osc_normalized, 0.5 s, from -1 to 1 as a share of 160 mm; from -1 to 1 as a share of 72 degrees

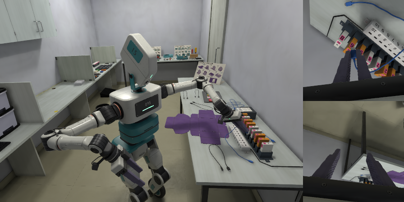R 427 -330 222, 33 47 -82, -82 57 0, 70. L 619 419 176, 53 45 -72, -84 18 -50, 15. Base. Camera 914 -693 860, -66 63 -40, 70 71 -6

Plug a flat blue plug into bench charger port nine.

[0.000, 0.000, 0.000, 0.000, 0.000, 0.000, -0.10, -0.093, 0.191, -0.224, 0.276, 0.244, -0.385, 1.00, 0.000, 0.000, 0.000]
